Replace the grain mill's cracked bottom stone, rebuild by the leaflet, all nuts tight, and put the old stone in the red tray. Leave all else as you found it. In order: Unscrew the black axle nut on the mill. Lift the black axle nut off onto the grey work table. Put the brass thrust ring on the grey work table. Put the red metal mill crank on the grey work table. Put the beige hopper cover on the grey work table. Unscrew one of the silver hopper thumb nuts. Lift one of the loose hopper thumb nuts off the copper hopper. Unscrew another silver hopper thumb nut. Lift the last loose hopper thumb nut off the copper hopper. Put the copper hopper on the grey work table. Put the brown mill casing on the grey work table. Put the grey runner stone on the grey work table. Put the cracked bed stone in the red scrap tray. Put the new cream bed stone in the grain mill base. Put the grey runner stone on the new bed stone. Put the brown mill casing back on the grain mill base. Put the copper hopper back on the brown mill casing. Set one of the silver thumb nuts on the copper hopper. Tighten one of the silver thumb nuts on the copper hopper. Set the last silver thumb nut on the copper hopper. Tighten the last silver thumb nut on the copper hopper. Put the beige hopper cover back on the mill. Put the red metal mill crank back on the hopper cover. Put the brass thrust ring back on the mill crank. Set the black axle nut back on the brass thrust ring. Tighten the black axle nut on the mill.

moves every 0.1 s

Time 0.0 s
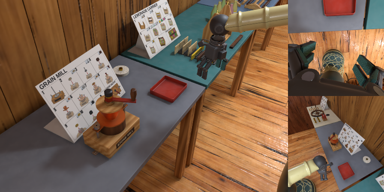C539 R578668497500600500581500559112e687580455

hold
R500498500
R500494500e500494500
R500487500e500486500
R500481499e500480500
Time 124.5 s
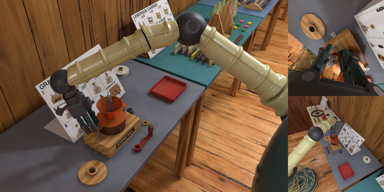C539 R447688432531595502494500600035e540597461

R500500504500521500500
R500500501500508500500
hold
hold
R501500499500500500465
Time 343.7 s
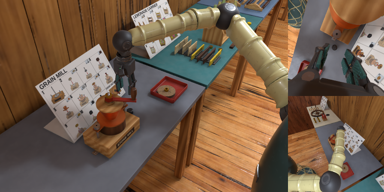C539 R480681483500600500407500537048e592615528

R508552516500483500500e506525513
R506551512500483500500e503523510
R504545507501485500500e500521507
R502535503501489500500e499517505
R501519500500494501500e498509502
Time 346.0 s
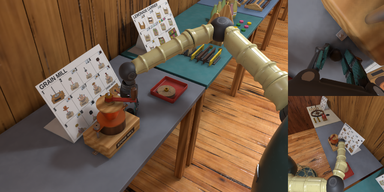C539 R482719489500600500400500507048e591631533

R500499499500500500460
R500499499500500500460
R500499499500500500490
R500499500500500500490
R500500500500500500490
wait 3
R500499499
hold
hold
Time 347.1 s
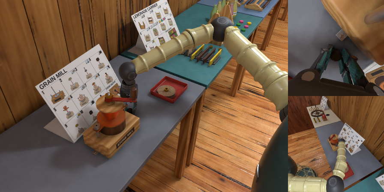C539 R482719489500600500400500507030e591631533

hold
R500484500501495500500
R500467500500489500500e504489499
R500455499500484500500e506487499
R499451498500481500500e505486498
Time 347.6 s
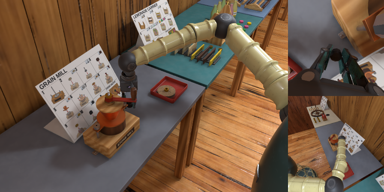C539 R482704489499600500401499489030e593627533

R498450494500480499500e501484495
R496450490500479499500e498483493
R494452484500479500500e494483491
R492453480500479500500e490482489
R491456476500479500500e487483487
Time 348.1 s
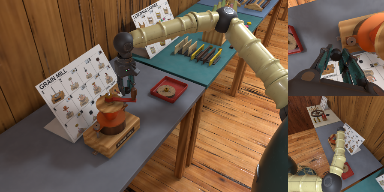C539 R480680483500600500411500454030e591618529

R490457473500479500500e486484486
R489458471500479500500e483484484
R489460469500479500500e482484482
R489462468500479500500e481485481
R488463466500479500500e480486480
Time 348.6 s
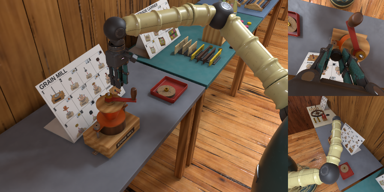C539 R474656465500600500439500421030e582609520

R487466465500480500500e478486478
R487471464500480500500e478488478
R488482468500483500500e481493481
R491494476500488500500e485497486
R495500488500493500500e493500494
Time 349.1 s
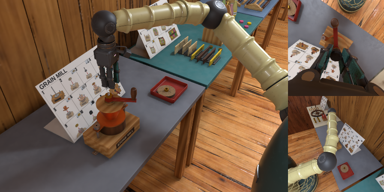C539 R468646449501600500466500406030e572604510

R499500497
R501500500
hold
hold
hold
hold
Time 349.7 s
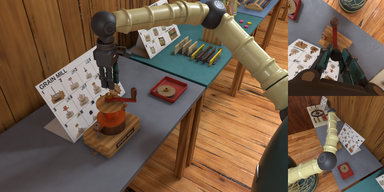C539 R468646449500600500467500406030e571604509

hold
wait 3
R496510501
R492521502
R492524502
R495519501e496511503
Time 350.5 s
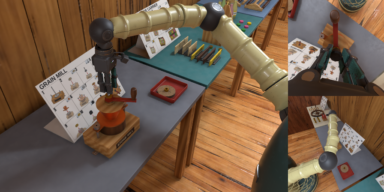C539 R465653450501600500467500406030e569607509

R498513500
R500510500
hold
hold
R500502500500522500500
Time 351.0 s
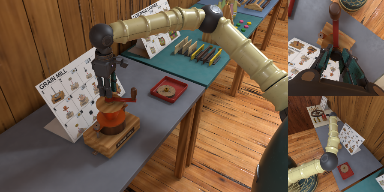C539 R465657450500600500467500406030e569609510

R500502500500545500500e504490497
R500502499500553500500
R501502499500553500500e504487496
R501502499500553500500
R501502499500553500500e505486494
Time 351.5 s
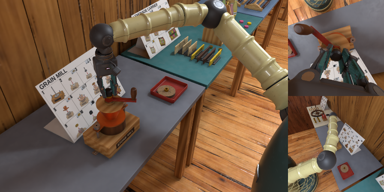C539 R465657450500600500405500470030e571602508

R500502499500554500500
R500502499500554500500e504484492
R500502499500553500500
R500502498500553500500e504484491
R500502498500553500500
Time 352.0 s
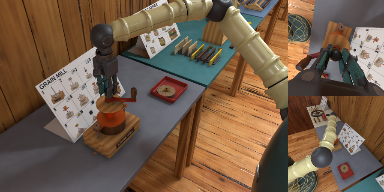C539 R465657450499600500424499565030e573593503

R500502498500553500500e503482488
R500502498500554499500
R500502498499555499500e503481485
R500502498500555500500
R500502498500556500500e503480481
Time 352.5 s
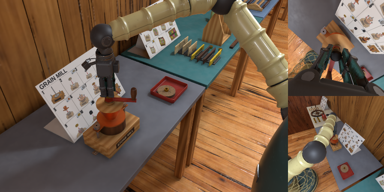C539 R465657450499600500516500599030e576582495

R499502498499556499500
R499502498499556499500e502481479
R499502498500556500500
R499502498500555500500e502480475
R499502498500556500500
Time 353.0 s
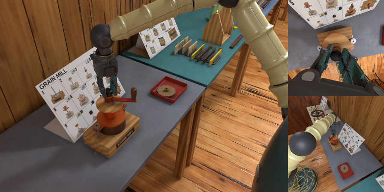C539 R465657450500600500594500535030e577571483

R499502498500556499500e500480470
R499502498500555499500
R500501498500555500500e500482467
R500501498500550499500
R500501498500537499500
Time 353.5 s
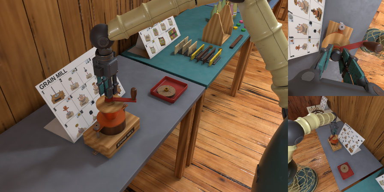C539 R465657450500600500579500439030e577561466

R500501498500522500500e498495486
R500501498500510500500
hold
hold
R500501498500476500515
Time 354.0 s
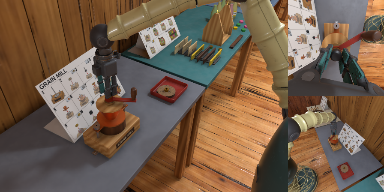C539 R465657450500600500564501423030e577559462

R500500498499452500514e500514532
R500500499499444500500e500519538
R500499501500444500500e500520536
R500500500500444500500
R500500499500445500500e498521530
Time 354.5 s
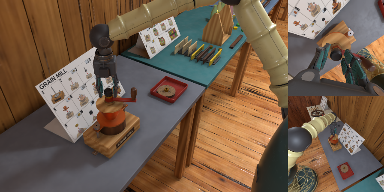C539 R465657450500600500599500511044e577569479

R500500500500445500500
R500500501500445500500e497522526
R500500500500445500500
R500501499500444500500e497522522
R500500499499444500500
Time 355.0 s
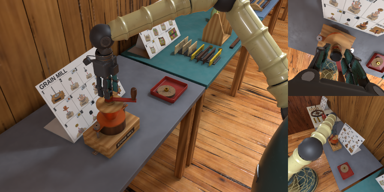C539 R465657450500600500539500592044e576580493

R500500500499445500500e496522519
R500500500500446500500
R500501499500447500500e496520515
R500500499500447500500
R500500500500447500500e496519512
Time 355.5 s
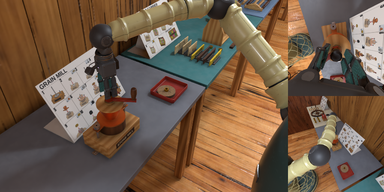C539 R465657450500600500442500581044e573591501

R500500500500447501500
R500501500500447500500e496519511
R500500499500447500500
R500501499500447500500e496517509
R500500499500448500500
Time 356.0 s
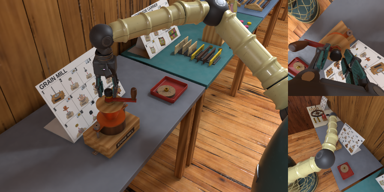C539 R465657450500600500400500494044e571600507

R501500500500447500500e496516507
R500500500500447500500
R500500500500447500500e496515506
R500500500500453500500
R500500499500465500500
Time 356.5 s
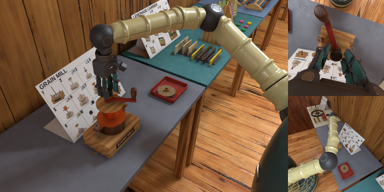C539 R465657450500600500442500418044e569608510

R500500499500478500500e498507502
R500500499500490500500
hold
hold
hold
R500499499500501500460
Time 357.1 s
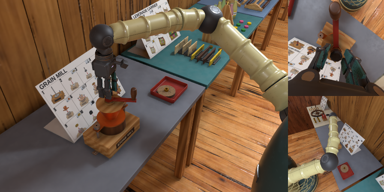C539 R465657450500600500467500406044e569610511

R500500499500500500460
R501500499500500500460
R501500499500500500490
R501500499500510500490
R501500499500531500490e502493498
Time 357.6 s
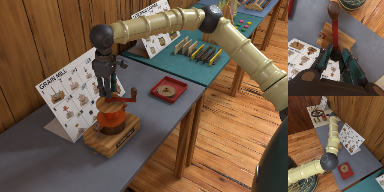C539 R464657450500600500461500408031e569609510

R501500499500547500500
R501500499500553500500e504486495
R501500499500554500500
R501500499500554500500e504486494
R500500499500554500500
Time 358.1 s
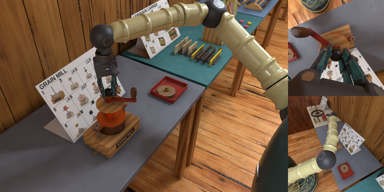C539 R465657450500600500402500478031e571602508

R500500499500553500500e503485492
R500500499500553499500
R500500499500553499500e504484491
R500500499500553500500
R500500498500553500500e504483489
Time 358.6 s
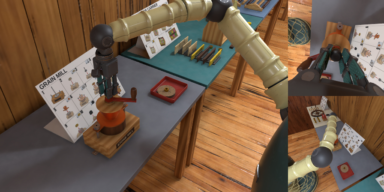C539 R465657450499600500429500571031e573593503

R500500498500553499500
R500500498499554499500e503482487
R500500498500555499500
R500500498500556499500e503481484
R500500498499556500500
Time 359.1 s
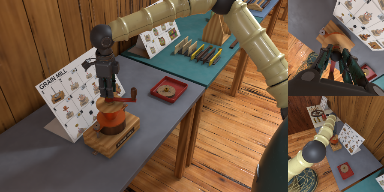C539 R465658450500600500524500597031e575582495

R500500498499555500500e503480481
R500500498499555500500
R500499498499556500500e503480477
R500499498499556500500
R500499498500555500500e502481474
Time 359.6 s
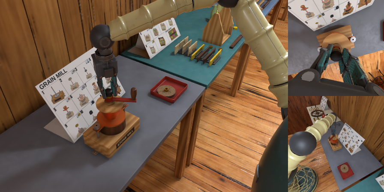C539 R465658450500600500596500527031e577571482

R500499498500555500500
R500499498500556500500e501481469
R500499498500555500500
R500499498500544500500
R500499498500531500500e499491480
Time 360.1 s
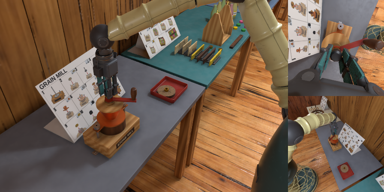C539 R465658450500600500575500434031e577561466

R500499498500517500500
hold
hold
R500499498500476500515
R500499499500453500513e500515532
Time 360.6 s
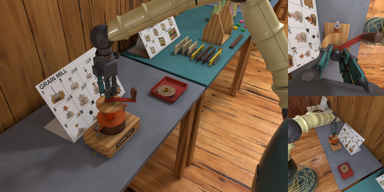C539 R465658450500600500574500433035e577561465

R500500500500444500500
R500501501500443500500e499521535
R500500499500444500500
R501500499500445500500e498522531
R500500500500445500500
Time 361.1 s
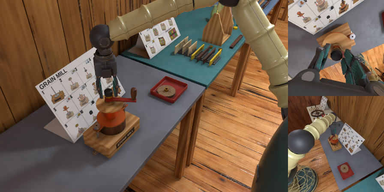C539 R465657449500600500595500532044e577572483

R500501501499444500500e497523526
R500500500500444500500e497523525
R500500500500445500500
R500500500500445500500e496521519
R500500499500445500500
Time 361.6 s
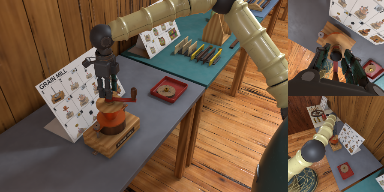C539 R465657450500600500519500598044e575583496

R500500500500445500500e496520516
R500500500500447500500
R500501500500447500500e496520513
R500501499500447500500
R500500500500447500500e496518511
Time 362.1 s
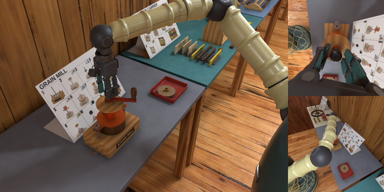C539 R465658450500600500426500568044e573594503

R500500499500447500500
R500500499500447500500e496518510
R500500500500448500500
R500500500500448500500e497516508
R500500499500447500500
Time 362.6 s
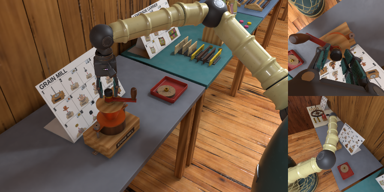C539 R465657450500600500403500475044e571603508

R500501499500447500500e496516507
R500500500500447500500
R500500500499453500500e497513505
R501499500500464500500
R500500499500478500500
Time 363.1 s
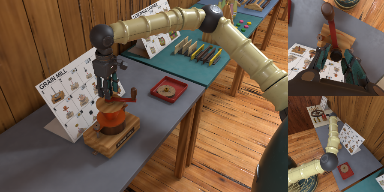C539 R465658450500600500459500409044e569609511

R500500499500491500500
R500500499500498500500
hold
hold
R500499499500500500460
R500500499500500500460
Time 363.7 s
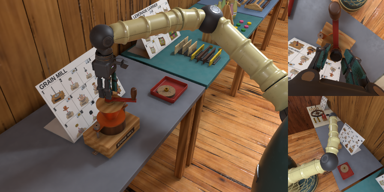C539 R465658450500600500467500406044e569610511

R500500500500500500460
R500500500500500500469
hold
hold
R500500500500510500500e500500500
R500500500500531500500
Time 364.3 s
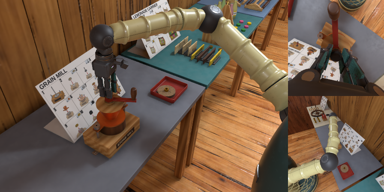C539 R465658450500600500461500408030e569610511

R500500499500547500500e503489496
R500500499500553500500
R500500500500553500500e502487494
R500500500500553499500
R500500500500553499500e503486493
